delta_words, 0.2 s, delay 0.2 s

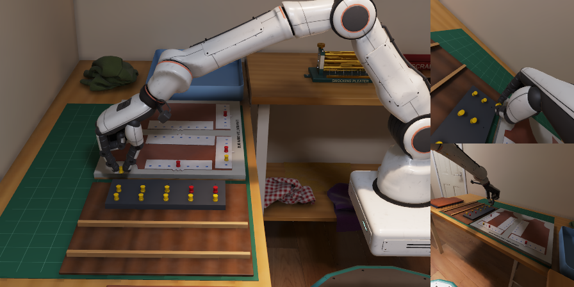R -230 710 1265, -4 99 12, -100 -4 0, 0, tips 21 52 176, 23 79 178, 9 64 89, -14 60 80, -31 59 73. Base. Camera 785, 0 46 89, 100 -1 0

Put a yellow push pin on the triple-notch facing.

R right 48 up 21 away 24t502519494i503481492m500500500r500500500l501499500 B500500500
